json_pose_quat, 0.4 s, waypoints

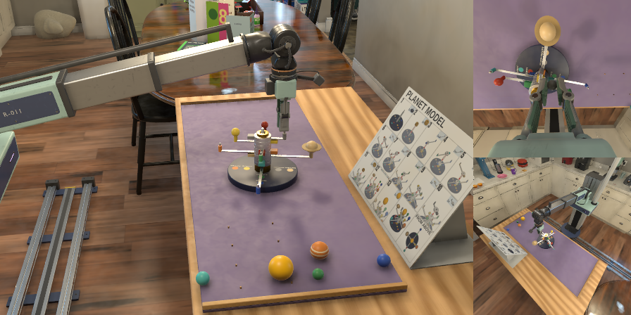R 899 -6 183, 0 0 -100, 0 -100 0, 16. Camera 594 -1371 819, 12 88 -47, 99 -14 -2
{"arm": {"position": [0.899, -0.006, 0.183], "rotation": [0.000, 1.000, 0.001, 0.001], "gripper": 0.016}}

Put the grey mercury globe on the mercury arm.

{"arm": {"position": [0.910, 0.017, 0.181], "rotation": [-0.002, 1.000, 0.000, 0.002], "gripper": 0.000}}
